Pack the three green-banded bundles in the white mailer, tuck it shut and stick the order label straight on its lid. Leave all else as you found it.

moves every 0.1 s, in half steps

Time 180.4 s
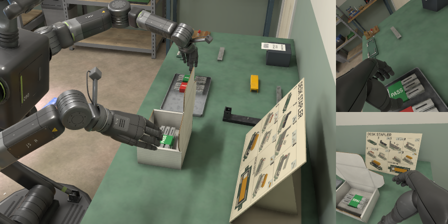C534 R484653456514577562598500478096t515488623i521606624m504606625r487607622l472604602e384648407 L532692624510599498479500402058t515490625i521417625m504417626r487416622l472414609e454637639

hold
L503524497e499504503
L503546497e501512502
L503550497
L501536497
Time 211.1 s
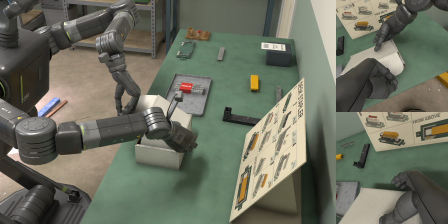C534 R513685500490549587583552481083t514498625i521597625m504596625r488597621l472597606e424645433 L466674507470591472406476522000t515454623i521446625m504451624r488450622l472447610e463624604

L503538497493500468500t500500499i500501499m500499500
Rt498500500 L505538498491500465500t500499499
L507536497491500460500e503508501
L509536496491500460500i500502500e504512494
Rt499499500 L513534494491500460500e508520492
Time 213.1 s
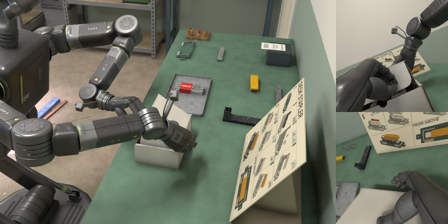C534 R513685500494551586586546479086t518496624i521597625m504596625r488597621l472598606e422645431 L481684506562560450437576514000t515457624i521446625m504451625r488452620l472447610e467638594

R497510497496498486500
R497510497497498488500t489502499 L504502498
R497512497497500488500t488502499 L503504497
R497512497495500489500e493490494 L501504497t500496499
R497512497495498489500e493490494 L501504497
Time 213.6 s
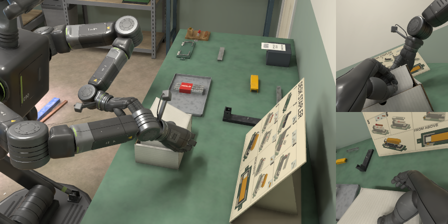C534 R512686500499553585590538478086t517496624i521597625m504596625r488597621l472598606e420645429 L480685506562560450437577515000t515457624i521446625m504452624r488452620l472447610e467639593

R498512496497498488500t488502499 L502504499
R498514495496500486500t488502499l500499500 L500502500
R498514495495500483500 L496492506502500505500
R498514496495500483500t488503500 L492486508503500507500
R500514496495498483500 L490482511504500509500
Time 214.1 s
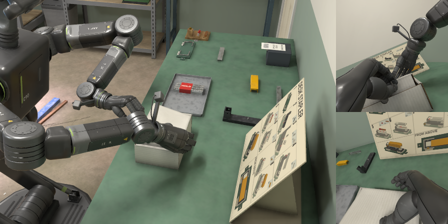C534 R512687500505555583594526477085t511496624i521597625m504596625r488597621l472597606e418645427 L478684507561562450435575515000t515456624i521446625m504450625r488449622l472447610e467638595

R500512496496498480500t493503500l500500501 L488484512503500507500
R500514496495500478500t495503500 L487484510501500508500e495478519
R498514496495500478500t497503500l500499501 L490488507501500506500
R500512496495500478500t498504500l500498501 L496494502502500504500
R500516496496500480500t499504500
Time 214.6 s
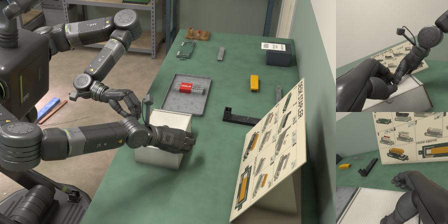C534 R511689500514557581597509477086t510496624i521597625m504596625r488597621l473597606e416643425 L475680510557566451431571516000t515456624i521446625m504450625r488449622l472447610e467634598

R500516496496500482500t499504500l499500500
R499516498498500486500t499505501
Rl499500500e499510498
Rl499500500
Rt493504500l499499500
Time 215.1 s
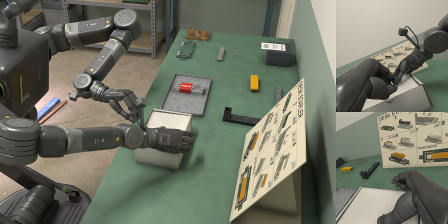C534 R511689500519557580597499477085t517496625i521597625m504596625r488597621l473598606e416640425 L475681510557566452431571516000t515456624i521446625m504450625r488449622l472447610e467634598

hold
R507512495497500499500t492504500l499500500 L503498501t500497499
R507506495495494498500t491504500l498502499e504500505 L510484513500498500500t500502500i500499500m500496500r500496500l499496500
R512496493489490494500e505490507 L517468528502496499500t499511501i500493501m500490501r500493500l499490500
R516486491488488492500l500497501e499510498 L520458535503496497500t500516500i500489500m500487501r500488500l500486500
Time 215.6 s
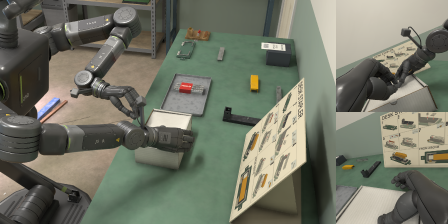C534 R511689501517560579598498481084t516498625i521597625m504596625r488597621l471599605e417639426 L477677513558566453431571516000t515459624i521444625m504446625r488446622l472443610e466631602

R517478484485488491500t491503499l501499501e500526496 L524458540503496497500i500490500m500489500r500492499l500491500
R515470485482482488500t494502499l501500500e498530495 L543468553503494497500t500508500m500492500r500491500l501493499
R513462485477476488500t501502500i500496500m500496500r500496500l501487504 L566478570505494496500
R510462483475474489500t506503500i500494500m500495500r500495500l500499501 L579488581505494496500m500498500e463492610
R505468476475474489500t506504500m500495500r500495500l500500501 L582494582504492494500l500499500e461498605
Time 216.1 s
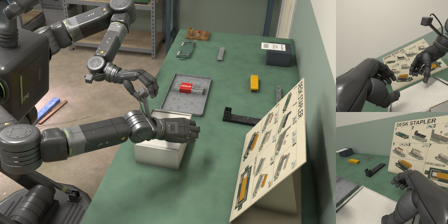C534 R513681498509572569599488499077t511502624i521593625m504593625r488594621l472591608e416646425 L490670529562566457433573515024t515473624i521434625m504434626r488434622l473432609e459626623

R499478468477474488500i500494500m500495500r500495500l500499501 L583494579504492494500e459512597
R496484460477474488500t502505500i500494500m500495500r500495500l500497501e500500500 L582496577505492496500e457534595
R493488459475474489500t501506500i500494500m500495500r500495500l500497501e497500499 L583496579505492496500e455534587
R493488459475474487500i500494500m500495500r500495500l500494501e499498498 L582496582504494494500e456526574
R492490458475474489500t500505500i500495500m500495500r500495500l500493501 L584496581504494494500e455530566
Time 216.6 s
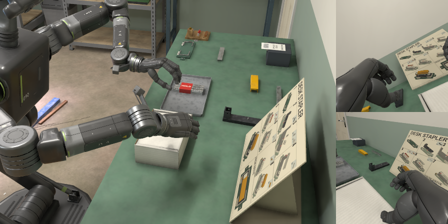C534 R512677489504583556595481523062t515509624i521585625m504587625r488587621l472591609e416647424 L508668548567564463435575513024t515473624i521434625m504434625r488434622l473431609e450631643

R491488456475474489500t500505500i500495500m500495500r500495500l500494500 L584496581504492494500e461536556
R490488458475474489500i500495500m500495500r500495500l500496500 L583494579502492495500e467530543
R492490458475474489500t500504500i500495500m500495500r500495500l500496500 L583496579504492494500e471518534
R492488458475474489500t500504500i500495500m500495500r500495500l500495500 L583494579505492496500e476512526
R490494458475474489500t500504500i500495500m500495500r500495500l500495500 L575500572505494496500e484512518
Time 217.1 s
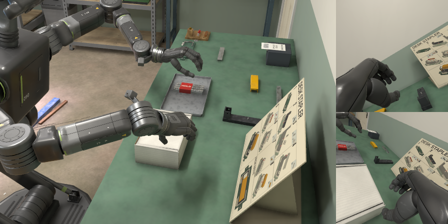C534 R509674477502594535584480551047t515515624i521577625m504578625r488579621l473580609e415645424 L532667572573562471439578512024t515473624i521434625m504434625r488434622l473431609e443636653

R493488459475474489500t500504500i500495500m500495500r500495500l500495500 L548496544
R492492462478476490500t500504500i500495500m500495500r500495500l500495500
R496496476486486493500t500504500i500495500m500495500r500495500l500495500 L501498497500498500500
Rt500504500i500495500m500495500r500495500l500495500
R501502497t500504500i500495500m500495500r500495500l500495500
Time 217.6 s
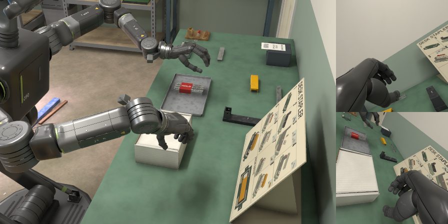C534 R507672470505598521573482566035t515521624i521570625m504571625r488572621l473573609e415643424 L538666578574561472440579511024t515473624i521434625m504434625r488434622l473431609e442637654

Rt500504500i500495500m500495500r500495500l500495500
Rt500504500i500495500m500495500r500495500l500495500
Rt500504500i500495500m500495500r500495500l500495500
Rt500504500i500495500m500495500r500495500l500495500
Rt500504500i500495500m500495500r500495500l500495500
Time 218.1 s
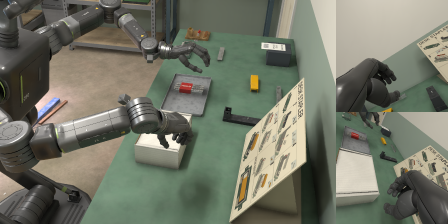C534 R507672470505598521573482566020t515527624i521561625m504563625r488563621l473565609e415643424 L538666578574561472439579511024t515473624i521434625m504434625r488434622l473431609e442637654

Rt500504500i500495500m500495500r500495500l500495500 B500504500
Rt500504500i500495500m500495500r500495500l500495500 B501510500
Rt500505500i500495500m500495500r500495500l500495500 B502519499
Rt500505500i500495500m500495500r500495500l500495500 B502527499
Rt500505500i500495500m500495500r500495500l500495500 B503536499
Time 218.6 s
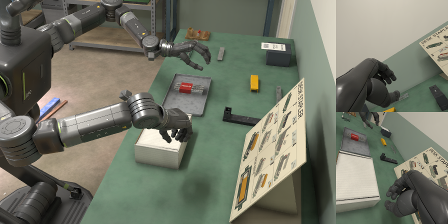C534 R508672474505598521574482565007t515533624i521555626m504556625r488556622l473558609e417643430 L539666582574561472440579511024t515473624i521434625m504434625r488434622l473431609e445637659

Rt500505500m500495500r500495500l500496500 B504542500
Rt500505500 B506547499
Rt500505500 B507551498
Rt500505500 B507556498
Rt500503499i500498499 B506560498
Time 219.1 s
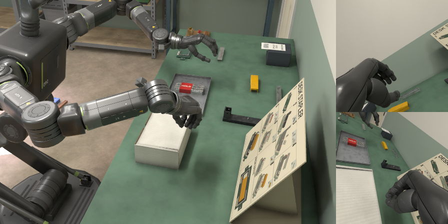C534 R517673498505598521574482565000t515540625i521551626m504550625r488551622l473553609e424643454 L549667606574561472439578512024t515473624i521434625m504434625r488434622l473431609e452637684

Rt501513495i499493497m500497498 L494496507 B505565498
Rt501514495i499492497 B506568498
Rt501506498i499496498m500499499 B506570498
Rt501502499i500497499 B507571497
Ri500497499 B506570497
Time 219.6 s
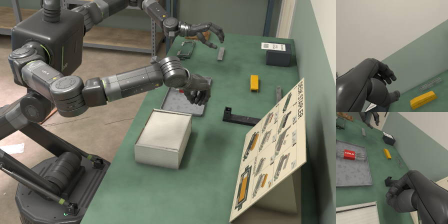C534 R527673531505598521574483564000t515542624i521551626m504550625r488551622l473553609e434643487 L560667639574561471439579512024t515473624i521434625m504434625r488434622l473431609e464637717

B506569497
B506567498
Rt500503499 B506564498
B505561498
B505556498
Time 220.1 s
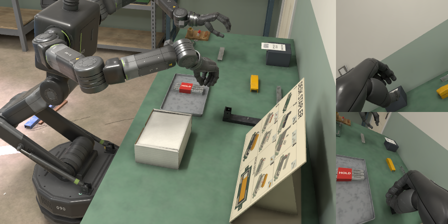C534 R538673563505598520575483564000t515541624i521551626m504549625r488551622l473553609e444643519 L571667670573561471440579513024t515473624i521434625m504434625r488434622l473431609e476637749

B505551498
B504545499
B503537499
B502531499
B502523499
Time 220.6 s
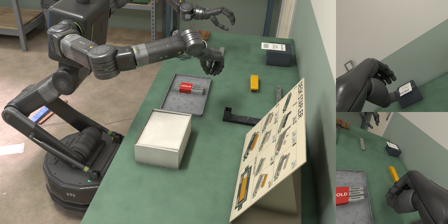C534 R545673583505598520575483563000t515541624i521551626m504549625r488551622l473553609e450643540 L579667690573561470440579513024t515473624i521434625m504434625r488434622l473431609e484637769

B501516499
B501508500
hold
hold
hold
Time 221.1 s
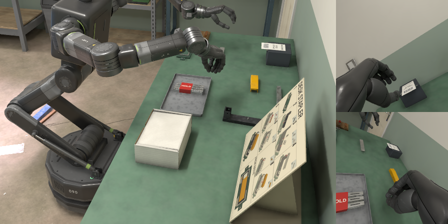C534 R546673586505598521575482563000t515541624i521551626m504549625r488551622l473553609e452643544 L580667693573561470440579513024t515473624i521434625m504434625r488434622l473431609e485637773

hold
hold
hold
hold
hold
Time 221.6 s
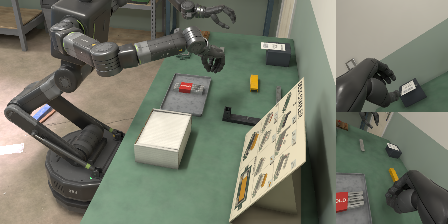C534 R546673587505598521575483563000t515541624i521551626m504549625r488551622l473553609e452643544 L580667693573561470440579513024t515473624i521434625m504434625r488434622l473431609e485637773

L532514493
L566532486
L586544482e555522441
L584542483e550526441
L580546482499500498500e549534437
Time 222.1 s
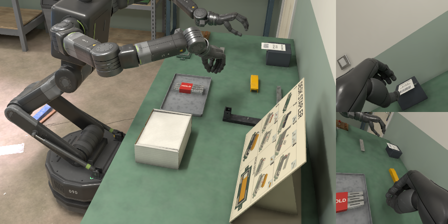C534 R546673586505598521575483563000t515541624i521551626m504549625r488551622l473553609e452643544 L598676690573561470439578513024t515473624i521434625m504434625r488434622l473431609e494641763

L572554484e543546439
L565564484e538554437
L555568487e533558440
L532544493
hold
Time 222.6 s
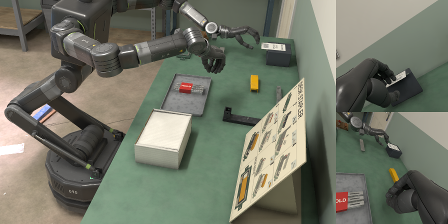C534 R546673586505598521575483563000t515541624i521551626m504549625r488551622l473553609e452643544 L611690687573561470440579513024t515473624i521434625m504434625r488434622l473431609e503653750

L498496501
hold
L498498501
L505496498
L518496496
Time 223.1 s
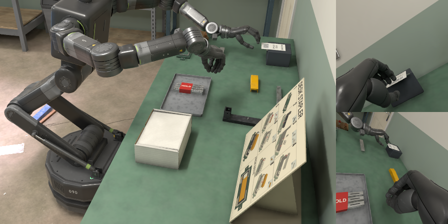C534 R546673586505598521575482563000t515541624i521551626m504549625r488551622l473553609e452643544 L612690687573561470440579513024t515473624i521434625m504434625r488434622l473431609e503653750

L525496493
L530498493
L530498493
L528498494
L520496496
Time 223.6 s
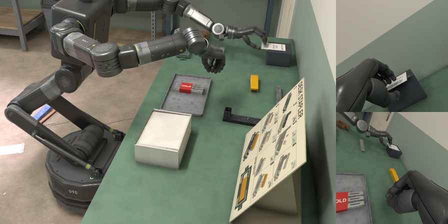C534 R546673586505598521575482563000t515541624i521551626m504549625r488551622l473553609e452643544 L620690685573561470440579513024t515473624i521434625m504434625r488434622l473431609e506657742

L508498499
hold
hold
Lt500495500i500505500m500505500r500505500l500505500
L498496501
Lt500495500i500505500m500505500r500505500
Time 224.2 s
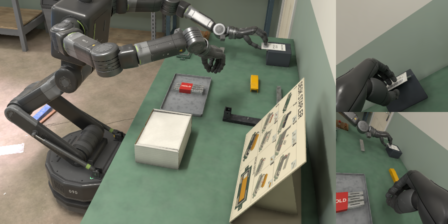C534 R546673586505598521575482563000t515541624i521551626m504549625r488551622l473553609e452643544 L621690685573561470440579513016t515469624i521438625m504438626r488438622l473436609e506658741

L497496499t500496500i500506500m500506500r500505500l500504500
Lt500496500i500505500m500505500r500505500l500504500
Lt500496500i500506500m500506500r500505500l500504500
Lt500495500i500506500m500506500r500505500l500504500
Lt500495500i500506500m500501500r500505500l500504500
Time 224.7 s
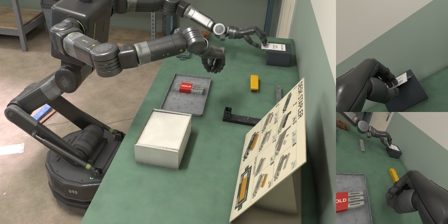C534 R546673586505598521575482563000t515541624i521551626m504549625r488551622l473553609e452643544 L621690685574561470440579513005t515465625i521446626m504444627r488445622l473441609e506658741

Lt500496500m500500499r500505500l500504500
Lt501494498i500502499m500504498r500506500l500508500
Lt501491497i499503498r500502499
Lr500503499
hold
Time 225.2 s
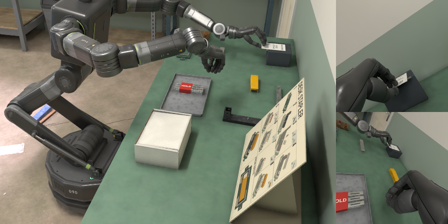C534 R546673586505598521575482563000t515541624i521551626m504549625r488551622l473553609e452643544 L621689685574560470440579513002t515464625i521449625m504446625r487447622l473450609e506657741

Li500502499
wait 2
L502484499
L502462499
L502440499
L496428500t500496498i500503499m500502499r501502499
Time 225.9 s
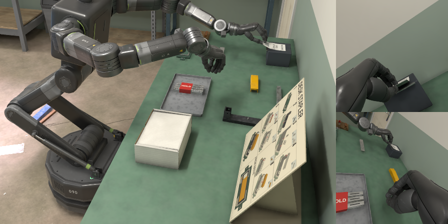C534 R546673586505598521575483563000t515541624i521551626m504549625r488551622l473553609e452643544 L622684685574561470440579513000t515461624i521448625m504447625r487450622l473450609e506654741

L484406498497500499500t500496499i500505499l500501500e494436516
L470398496497502497500m501503499e488428523
L448414475496502495500e486434524
L429446453t501495498e487448519
L418478433498500496500t501494498e491464508
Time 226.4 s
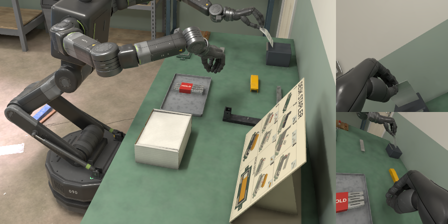C534 R546673586506598521575482563000t515541624i521551626m504549625r488551622l473553609e452643544 L614664682575558468442581512000t515461624i521449625m504448625r488450621l473451609e503638747

L417492430498500496500e496476500
L413502427497500497500e500484491
L412500425497500497500e504490485
L412500425497502497500e507490477
L415500426497502497500
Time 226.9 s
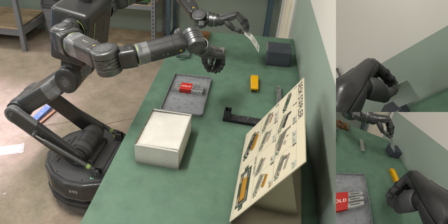C534 R546673586505598521575482563000t515541624i521551626m504549625r488551622l473553609e452643544 L590663661576555467444583510000t515461624i521449625m505448625r488450621l473451609e503633746

L413500427
L413502427498500496500e515500459
L413500427498500496500e515496450
L412500425497502497500e515496441
L413502427497502497500e516502436
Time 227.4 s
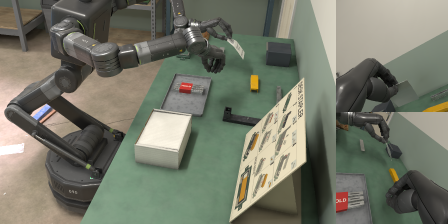C534 R546673586505598521575482563000t515541624i521551626m504549625r488551622l473553609e452643544 L571664645578553466447584508000t515461624i521449625m505448625r488450621l473451609e506632735

L413502427t500495499i499505498e515506430
L416500428498500496500e513508425
L416500428497500497500e509510417
L411502426496502495500e506508414
L417502431e502512416
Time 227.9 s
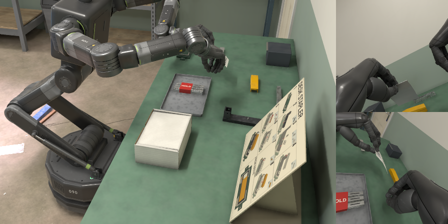C534 R546673586505598521575482563000t515541624i521551626m504549625r488551622l473553609e452643544 L547665623579549463449586506000t515461624i521450625m505448625r488450621l473451609e509634715

L449500459e499510444
L478500485
hold
hold
hold
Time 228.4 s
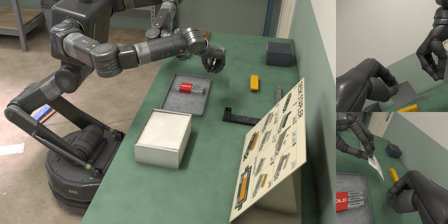C534 R546673586505598521575482563000t515541624i521551626m504549625r488551622l473553609e452643544 L540665618579549463450586506000t515461624i521450625m505448625r488450621l473451609e509635709

hold
hold
L498494505
hold
hold
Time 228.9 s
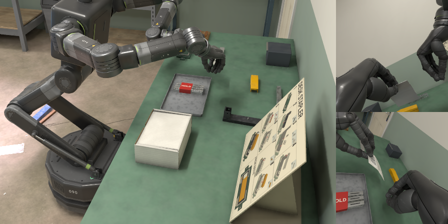C534 R546673586505598521575482563000t515541624i521551626m504549625r488551622l473553609e452643544 L540664618579549463450586506000t515461624i521450625m505448625r488450621l473451609e509634709

hold
B500499500
B499494500
B498487500
B497478500
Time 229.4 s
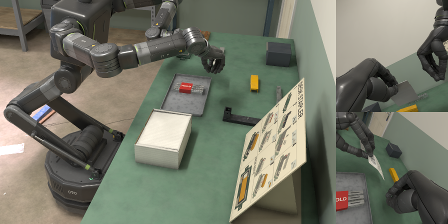C534 R546673585505598520575483563000t515541624i521551626m504549625r488551622l473553609e451643542 L540664618579549463450586506000t515461624i521450625m505448625r488450621l473451609e508634707

B496469500
B495461500
B494455500
B493450500
B492445500
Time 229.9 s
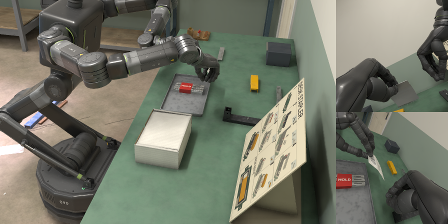C534 R538673568505598521575483563000t515541624i521551626m504549625r488551622l473553609e443643522 L533664600579549463450586506000t515461624i521450625m505448625r488450621l473451609e500634688

B492440500
Lt502495498 B491436500
B491433500
B490432500
B491432500
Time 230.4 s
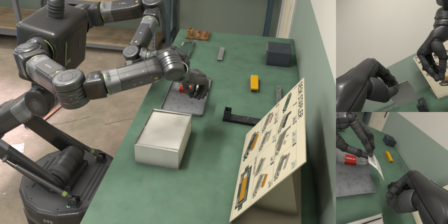C534 R525673534506598521576482563000t515541624i521551626m504549625r488551622l473553609e431643492 L519664566579549463450586506000t515461624i521450625m505448625r488450621l473451609e488634657

L498498505 B490431501
B491434500
B491437500
B492441500
B493445500
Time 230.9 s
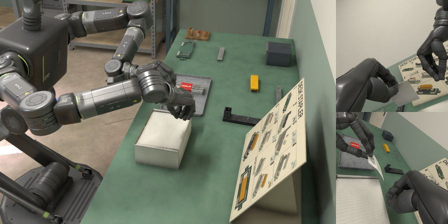C534 R511673503506598521575482563000t515541624i521551626m504549625r488551622l473553609e418643460 L506664535579549463450586506000t515461624i521450625m505448625r488451621l473451609e474634626

B494451500
B494456500
B495463500
B496470500
B497479500
